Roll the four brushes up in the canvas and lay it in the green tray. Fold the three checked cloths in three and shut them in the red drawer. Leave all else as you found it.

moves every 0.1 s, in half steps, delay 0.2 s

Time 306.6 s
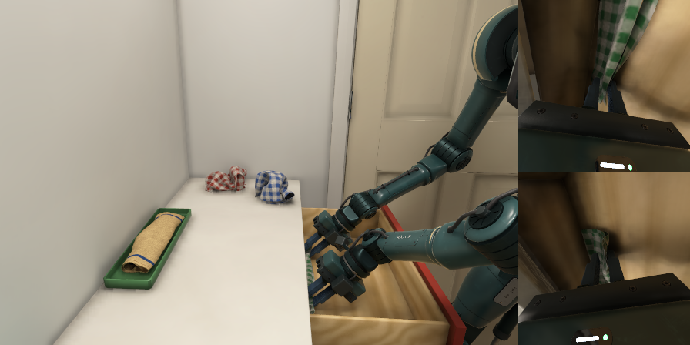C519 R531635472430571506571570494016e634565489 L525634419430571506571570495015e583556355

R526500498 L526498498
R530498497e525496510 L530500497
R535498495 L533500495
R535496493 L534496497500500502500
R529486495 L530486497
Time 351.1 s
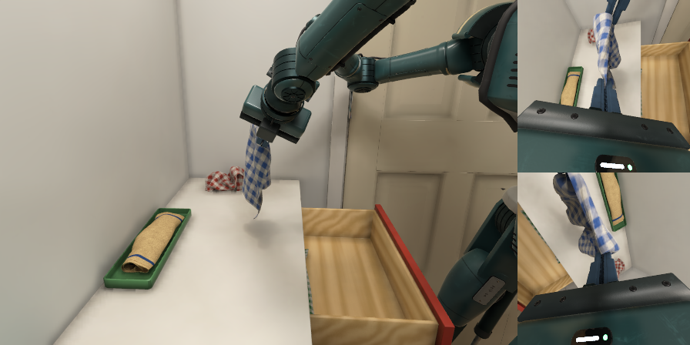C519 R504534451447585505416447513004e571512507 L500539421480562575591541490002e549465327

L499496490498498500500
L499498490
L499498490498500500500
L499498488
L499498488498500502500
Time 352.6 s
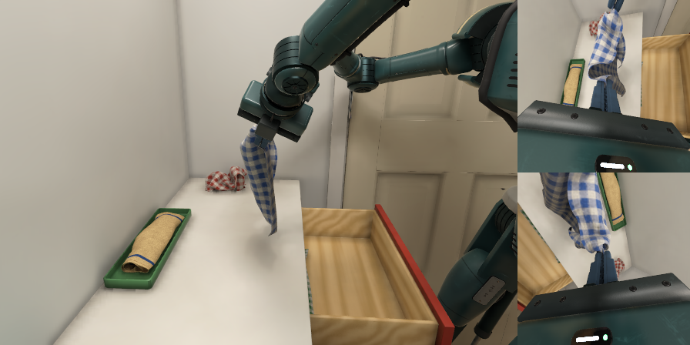C519 R504534452447585505416447513003e571512507 L499537413479566572591541490002e552461324

hold
hold
hold
hold
hold
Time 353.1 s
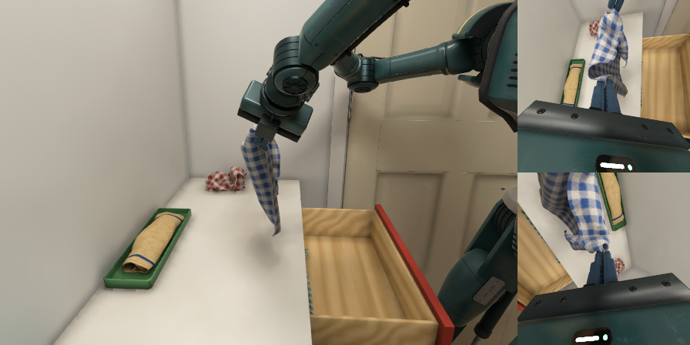C519 R504534452447585505416447513003e571512507 L499537413479566572591541490002e552461324

hold
hold
hold
hold
hold
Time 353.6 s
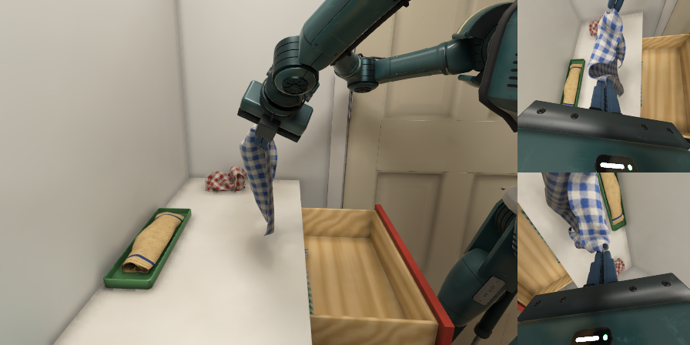C519 R504534452447585505416447513003e571512507 L499537413479566572591541490002e552461324

hold
hold
hold
hold
hold
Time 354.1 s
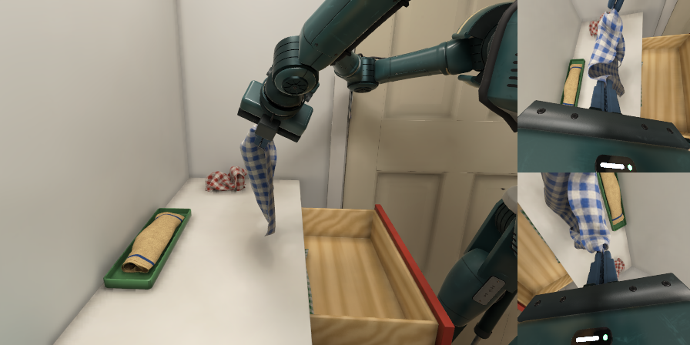C519 R504534452447585505416447513003e571512507 L499537413479566572591541490002e552461324

hold
hold
hold
hold
hold
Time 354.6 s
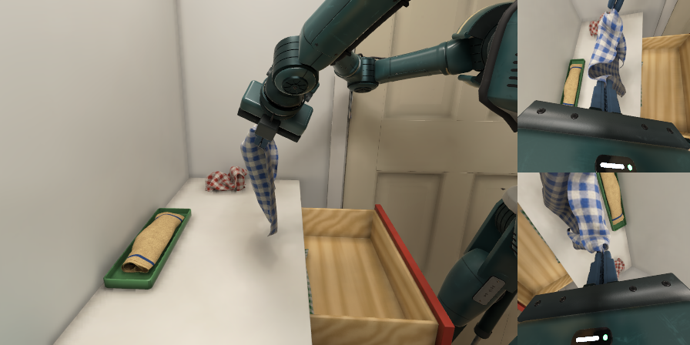C519 R504534452447585505416447513003e571512507 L499537413479566572591541490002e552461324

hold
hold
hold
hold
hold
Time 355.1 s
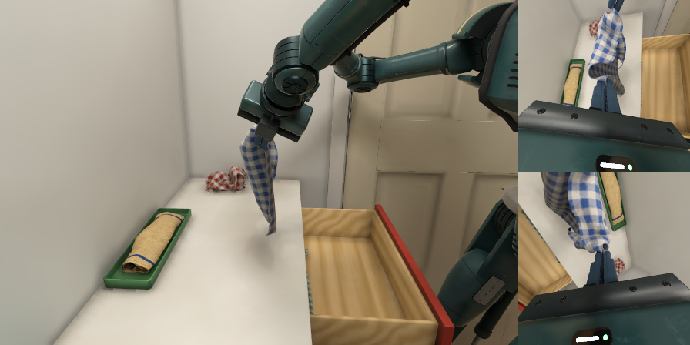C519 R504534452447585505416447513003e571512507 L499537413479566572591541490002e552461324

hold
hold
hold
hold
hold
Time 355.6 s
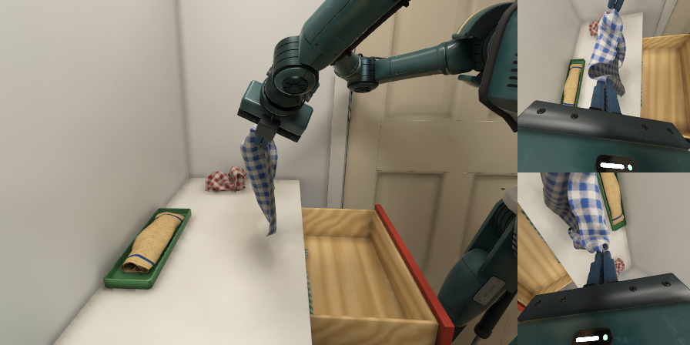C519 R504534452447585505416447513003e571512507 L499537413479566572591541490002e552461324

hold
hold
R500500502500498500492 L500498496496498502500
R500502502 L499498492492496503500
L499498486485494505500
R500502498 L498498480481492506500e518458524
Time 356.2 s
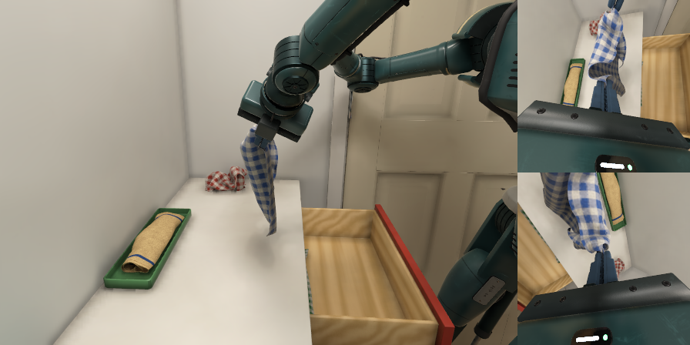C519 R504534452447585505416447513003e572512508 L499537412478566571591541490002e552460325

R500500496502498498500 L498496476479490506500e517466516
R500500496 L498496476479488506500e515474509
R500500496502498500500 L496494476477488506500e513476507
R500500498502498500500 L496494476477488508500e513478509
R500500498 L497496474477488508500e513478513
